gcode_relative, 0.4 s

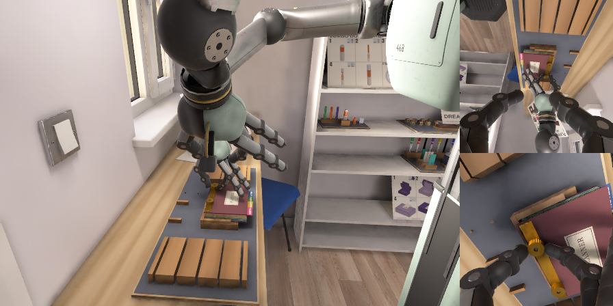R 568 -45 73, 0 1 -100, -93 36 0, 17, tips 0 -19 144, 23 93 137, 0 17 146, -23 94 136. L 522 215 272, -1 -57 -82, 100 -2 0, 30, tips 0 25 145, 23 -103 129, 0 -23 146, -23 -102 129. Base. Camera 473 642 455, 7 -92 -38, -100 -7 0

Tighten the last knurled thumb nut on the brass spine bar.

T1 G91 G1 X-0.5 Y-1.2 Z0.0 A-0.1 B-0.1 C42.8 S22.2
T1 M100 (thumb) 0.0 -2.9 -0.2
T1 M100 (index) 0.0 -2.1 1.7
T1 M100 (middle) 0.0 2.2 0.8
T2 G91 G1 X0.0 Y0.0 Z0.0 A0.0 B0.0 C0.0 S30.1
